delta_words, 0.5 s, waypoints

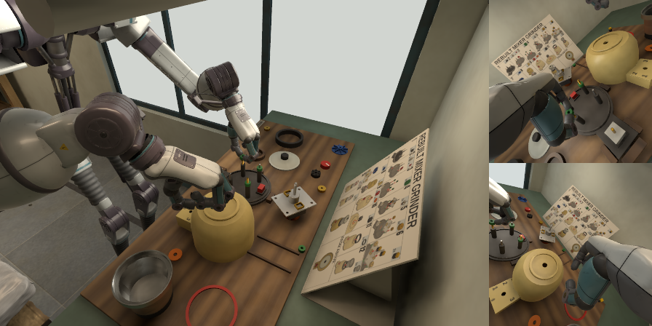R -96 432 392, 0 100 1, 100 0 0, 13, tips 24 35 133, 26 82 135, 9 54 93. L -10 528 693, 0 100 0, -67 0 74, 3, tips 24 -41 133, 27 -72 135, 9 -55 79. Base. Camera 629, -1 62 78, 100 2 0

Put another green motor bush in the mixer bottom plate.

R right 0 open 1t500499500i500500500m500500500 L down 22 close 3t501494498i501507497m500500500 B500500500
